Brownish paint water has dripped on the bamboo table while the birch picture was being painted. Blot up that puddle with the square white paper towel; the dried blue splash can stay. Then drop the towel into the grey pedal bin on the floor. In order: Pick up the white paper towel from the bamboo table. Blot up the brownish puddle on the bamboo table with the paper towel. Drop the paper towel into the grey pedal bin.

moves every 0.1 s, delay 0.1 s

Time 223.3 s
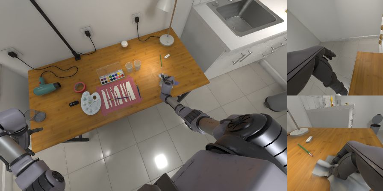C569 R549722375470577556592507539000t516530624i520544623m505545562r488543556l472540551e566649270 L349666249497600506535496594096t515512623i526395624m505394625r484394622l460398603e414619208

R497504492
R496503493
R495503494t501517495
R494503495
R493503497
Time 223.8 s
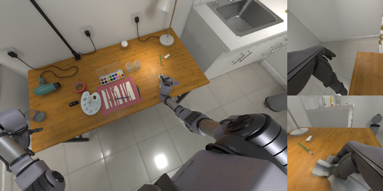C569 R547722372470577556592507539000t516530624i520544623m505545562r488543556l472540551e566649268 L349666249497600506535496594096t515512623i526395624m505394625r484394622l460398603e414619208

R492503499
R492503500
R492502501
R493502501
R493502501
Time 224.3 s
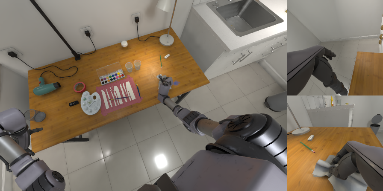C569 R544722373470577556592507539000t516530624i520544623m505545562r488543556l472540551e564649269 L349666249497600506535496594096t515512623i526395624m505394625r484394622l460398603e414619208

R493502502
R493502502
R493502502
R493502502
R493502502
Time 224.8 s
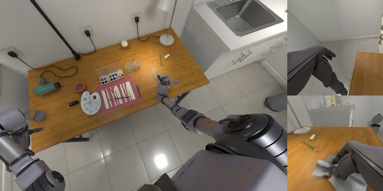C569 R541722374470577556592507539000t516530624i520544623m505545562r488543556l472540551e561649270 L349666249497600506535496594096t515512623i526395624m505394625r484394622l460398603e414619208

R493502501
R493502500
R494502500
hold
R499502499
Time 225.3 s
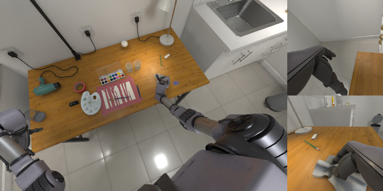C569 R539722375470577556592507540000t516530624i520544623m505545562r488543556l472540551e559649271 L349666249497600506535496594096t515512623i526395624m505394625r484394622l460398603e414619208

hold
R500499500
R500491500
R502481500499500500500t501514496i499486493
R510471502t500508498i499492496
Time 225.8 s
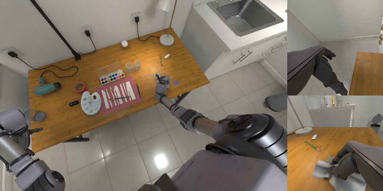C569 R539719374470577556592507539000t515530624i520544623m505545562r488543556l472540551e559649271 L349666248497600506535496594096t515512623i526395624m505394625r484394622l460398603e415619208

R520467503t500506498i499494497
R530470505499500499500t501508498i500493497
R539475506t501507498i500494497
R544480508499500499500
R546484507
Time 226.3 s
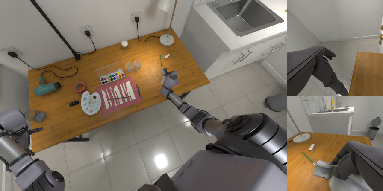C569 R554704377470579554592507539000t515529624i520543623m505545562r488543556l472540551e574649268 L349666249497600506535496594096t515512623i526395624m505394625r484394622l460398603e414619208

R542487507499500500500
R536489505
R527491504
R518494503499500499500
R509498502
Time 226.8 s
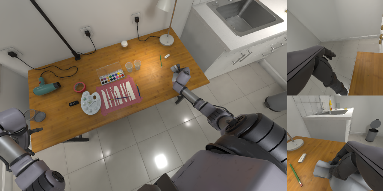C569 R573698379470580553592508539000t515529624i520543623m505545562r488543556l472540551e594642270 L349666249497600506535496594096t515512623i526395624m505394625r484394622l460398603e414619208

hold
R500500500
hold
hold
hold
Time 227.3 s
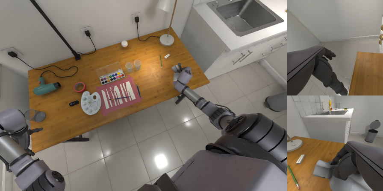C569 R574698380471580552592507539000t515529624i520543623m505545562r488543556l472540551e596641271 L349666248497600506535496594096t515512623i526395624m505394625r484394622l460398603e414619208

hold
hold
hold
hold
hold
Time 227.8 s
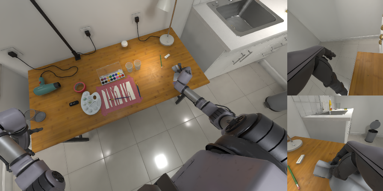C569 R574698380471580552592507539000t515529624i520543623m505545562r488543556l472540551e596641271 L349666249497600506535496594096t515512623i526395624m505394625r484394622l460398603e414619208

hold
hold
hold
B498498500
B494494499
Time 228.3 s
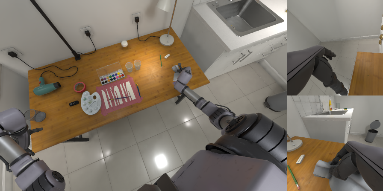C569 R574698380471580552592507539000t515529624i520543623m505545562r488543556l472540551e596641271 L349666249497600506535496594096t515512623i526395624m505394625r484394622l460398603e414619208

B489488499
B484483498
B479478498
B474473497
B471468496
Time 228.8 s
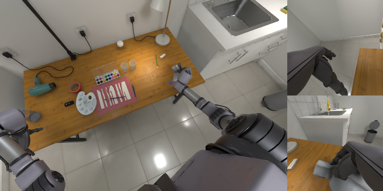C569 R574698380471580552592507539000t515529624i520543623m505545562r488543556l472540551e594641271 L349666249497600506535496594096t515512623i526395624m505394625r484394622l460398603e413619208

B467464496
B463461496
B459457496
B457455495
B454451494
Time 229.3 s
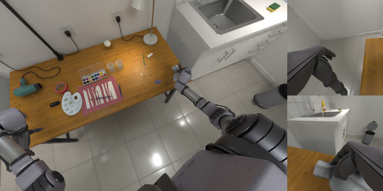C569 R574698380471580552592507539000t515529624i520543623m505545562r488543556l472540551e592641271 L349666248497600506535496594096t515512623i526395624m505394625r484394622l460398603e411619208

B452450494
B452449495
B451448495
B450447494
B450448494
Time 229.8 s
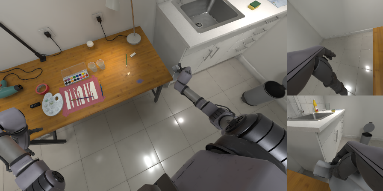C569 R574698380471580552592507539000t515529624i520543623m505545562r488543556l472540551e592641271 L349666249497600506535496594096t515512623i526395624m505394625r484394622l460398603e411619208

B451448494
B453450495
B454451495
B457455495
B459457495
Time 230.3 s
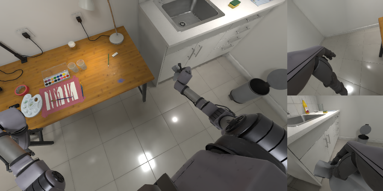C569 R575697380471580552592507539000t515529624i520543623m505545562r488543556l472540551e592641271 L349666248498600506535496594096t515512623i526395624m505394625r484394622l460398603e411619208

B461459495
B466464496
B471468497
B474472497
B478477497
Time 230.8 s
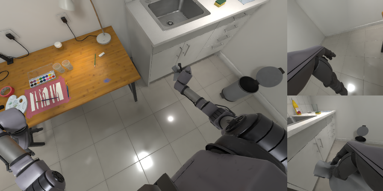C569 R574698380471580552592507539000t515529624i520543623m505545562r488543556l472540551e593641271 L349666248497600506535496594096t515512623i526395624m505394625r484394622l460398603e412619208

B483482498
B488487499
B493493499
B497497499
B498495500
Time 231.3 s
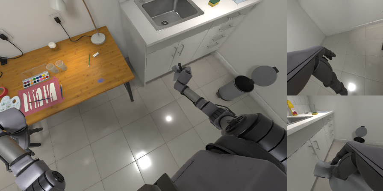C569 R574697380471580552592507539000t515529624i520543623m505545562r488543556l472540551e595641271 L349666249497600506535496594096t515512623i526395624m505394625r484394622l460398603e414619208

B497489499
B495482498
B493474498
B491467498
B489461497
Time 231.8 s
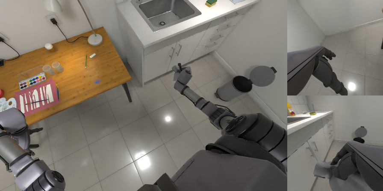C569 R574698379471580552592507539000t515529624i520543623m505545562r488543556l472540551e594641270 L348666248497600506535496594096t515512623i526395624m505394625r484394622l460398603e413619208

B487456496
B485450495
B484446495
B483442495
B482439495
